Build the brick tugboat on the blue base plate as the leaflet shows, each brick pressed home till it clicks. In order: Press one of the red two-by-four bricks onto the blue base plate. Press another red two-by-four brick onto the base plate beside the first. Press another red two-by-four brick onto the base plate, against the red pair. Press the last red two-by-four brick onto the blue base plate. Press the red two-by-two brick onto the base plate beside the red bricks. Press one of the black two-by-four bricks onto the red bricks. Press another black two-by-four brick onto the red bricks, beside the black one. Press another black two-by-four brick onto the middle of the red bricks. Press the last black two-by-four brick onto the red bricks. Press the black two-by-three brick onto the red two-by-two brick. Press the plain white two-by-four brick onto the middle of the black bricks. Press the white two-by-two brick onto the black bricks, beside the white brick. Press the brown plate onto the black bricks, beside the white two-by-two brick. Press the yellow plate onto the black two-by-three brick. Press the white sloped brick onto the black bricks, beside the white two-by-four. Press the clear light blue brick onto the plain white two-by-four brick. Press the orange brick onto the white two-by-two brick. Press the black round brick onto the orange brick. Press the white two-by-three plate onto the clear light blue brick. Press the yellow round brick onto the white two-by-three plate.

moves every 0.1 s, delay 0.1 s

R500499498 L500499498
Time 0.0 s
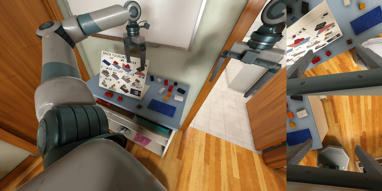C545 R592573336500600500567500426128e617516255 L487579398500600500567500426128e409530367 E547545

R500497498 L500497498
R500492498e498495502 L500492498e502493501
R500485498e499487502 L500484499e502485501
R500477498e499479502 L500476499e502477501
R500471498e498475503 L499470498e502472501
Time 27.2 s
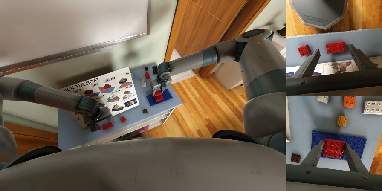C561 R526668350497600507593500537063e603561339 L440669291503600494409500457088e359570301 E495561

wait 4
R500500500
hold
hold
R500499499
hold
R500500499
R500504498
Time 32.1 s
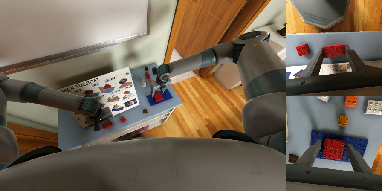C561 R526669352497600506590500544082e602561340 L443671294503600495415500448062e362573303 E495561

R489490533500471498500 L544481528500476501500
R488495537499468498500e476487511 L548483530500474500500
R488497537499466498500e473490511 L550484531501473500500
R487497538500466498500 L550485531501473500500
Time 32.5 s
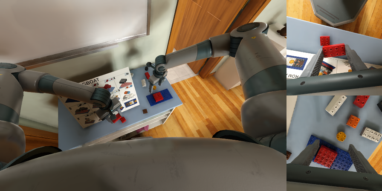C561 R521667365498600504564498577089e594556343 L461664305504600496437499423062e375575314 E495561

R487498537500466498500 L550485530501473500500
R487499538500466498500 L550485530501473500500
R488499538500466498500 L550485531501473500500e544502525
R487499538500465498500 L549485531501473500500
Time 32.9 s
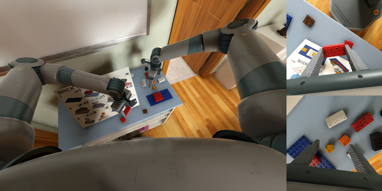C561 R517667379499600502529498596089e585556346 L478659316504600498465499406062e390577323 E495561

R487498537500466499500 L549484531501473499500
R487498537499466499500e469510505 L549484531501473499500
R487499536499467499500e467510504 L549485531501473499500
R488500534500469499500 L549485531501473499500
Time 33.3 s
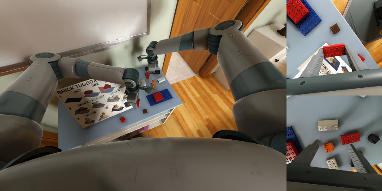C561 R512666392500600500489500599089e575559347 L495654327505600500497500400062e405577330 E495561

R490503529500473500500 L549488531501473499500
R493506521500479500500 L549497530501474499500
R495507515501485500500 L546510528501475499500
R497505507 L537526522501480499500
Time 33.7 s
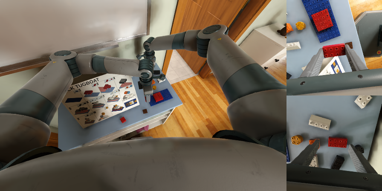C561 R510668399499600499466501594089e567563348 L510653336505600501525500403062e422580333 E495561

R499502503 L525538515501486499500
L513539508501493499500
R499499499 L504533503501497499500e505518493
L501520500e501509496
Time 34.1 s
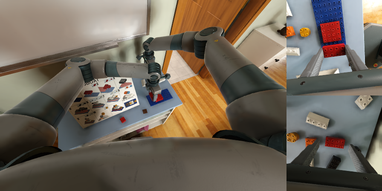C561 R509669400500600500464500593089e566564348 L516666340506600502537500407062e429588331 E495561

L499509500
hold
hold
hold
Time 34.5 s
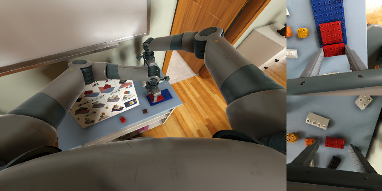C561 R509669400500600500464500593089e566564348 L516668341506600503537500407062e429588331 E495561

hold
hold
hold
R499498499 L498499499
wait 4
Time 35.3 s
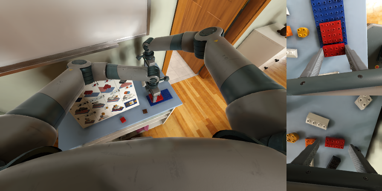C561 R509669400500600500464500593089e566564348 L516668341506600503537500407062e428588331 E495561

L501503500
L502507500
L502511500
L501511500
L501510500500499500500
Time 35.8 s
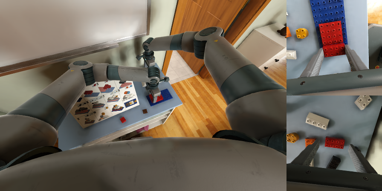C561 R509669400500600500464500593089e566564348 L516672341506600502537500407062e429590330 E495561

L501507500
L501506500
L500505500
L500507499
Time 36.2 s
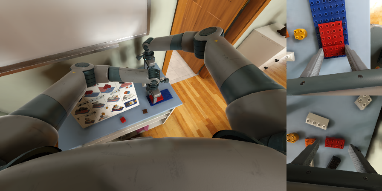C561 R509669400500600500464500593089e566564348 L517674341506600502538500407062e430592329 E495561

L500510499
L500514499
L500517499
L500515499
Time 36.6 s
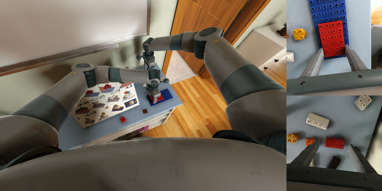C561 R509669401500600500464499593089e566565348 L517675342506600503538500407062e431592330 E495561

hold
hold
L500504499
L499494499
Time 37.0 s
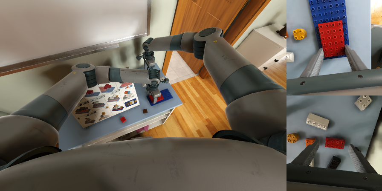C561 R509669401500600500464500593089e566565348 L517675342506600503538500407062e431592330 E495561

L499492499
hold
L500494497
L500496498
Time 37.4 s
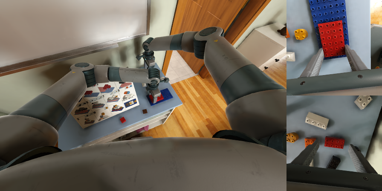C561 R509669400500600500464500593089e566564347 L517673341506600502538500407062e430591329 E495561

hold
hold
hold
hold
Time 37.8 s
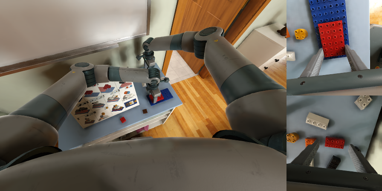C561 R509669400500600500464500593089e566564348 L517673341506600502538500407062e430591329 E495561

L499503499
L499506499
L499509499
L500508499
L500509499
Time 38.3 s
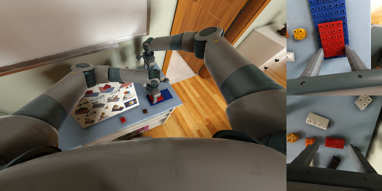C561 R509669400500600500464500593089e566564348 L517675341506600503538500407062e430593329 E495561

L500512498
hold
hold
hold
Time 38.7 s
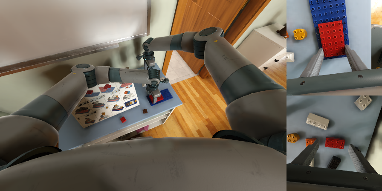C561 R509669401500600500464499593089e566565348 L517675342506600503538500407062e431593330 E495561

L500502498
L500493498
L500491498500500500500e498493503
hold
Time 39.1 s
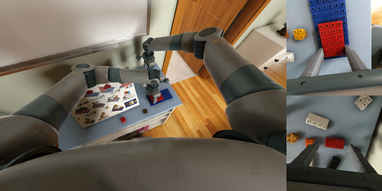C561 R509669400500600500464500593089e566564347 L517674341506600502538500407062e430592329 E495561

hold
L499497498
hold
hold
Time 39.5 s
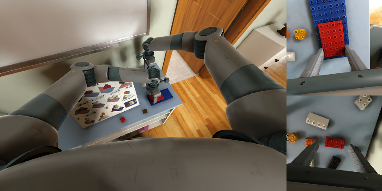C561 R509669400500600500464500593089e566564348 L517673341506600503538500407062e430591330 E495561

hold
L500502500
L500504499
L500506499
L500506499
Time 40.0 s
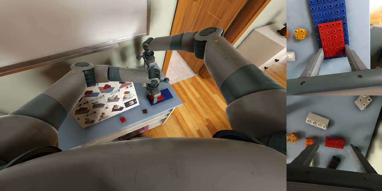C561 R509669400500600500464500593089e566564348 L517674341506600503538500407062e430592329 E495561

L500506499
L500505499
hold
hold
